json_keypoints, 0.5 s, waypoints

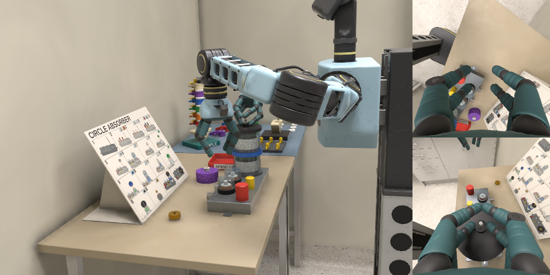R 367 -62 226, 8 83 -55, 99 -11 -2, 0, tips 19 -5 130, 19 8 131, -19 16 131, -19 -18 131. L 363 298 220, 0 0 -100, 88 47 0, 33, tips 19 25 131, 19 -24 131, -19 -25 131, -19 25 131. Base. Camera 69 1327 506, 29 -93 -23, -96 -29 -5
{"right": {"points": [357.5, -161.3, 292.9, 357.4, -60.8, 226.6, 377.3, -63.1, 226.2], "thumb": [18.8, -5.3, 130.3], "index": [18.6, 8.1, 130.6], "middle": [-18.6, 16.1, 130.8], "ring": [-18.6, -17.8, 131.0]}, "left": {"points": [363.0, 298.1, 339.7, 386.1, 310.9, 219.7, 339.2, 285.7, 219.8], "thumb": [18.5, 25.2, 131.4], "index": [18.6, -24.2, 131.3], "middle": [-18.6, -24.6, 131.2], "ring": [-18.6, 24.8, 131.2]}, "base": [0.0, 0.0, 0.000]}

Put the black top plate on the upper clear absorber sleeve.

{"right": {"points": [357.5, -161.0, 289.7, 355.8, -60.2, 223.7, 379.2, -62.8, 223.3], "thumb": [18.8, -13.2, 131.1], "index": [18.6, 14.1, 130.6], "middle": [-18.6, 18.1, 130.8], "ring": [-18.6, -17.8, 130.0]}, "left": {"points": [362.5, 298.6, 340.0, 385.7, 311.4, 219.9, 338.7, 286.1, 220.0], "thumb": [18.5, 25.8, 131.4], "index": [18.6, -24.1, 131.3], "middle": [-18.6, -24.7, 131.2], "ring": [-18.6, 24.4, 131.1]}, "base": [-0.1, 0.3, 0.000]}
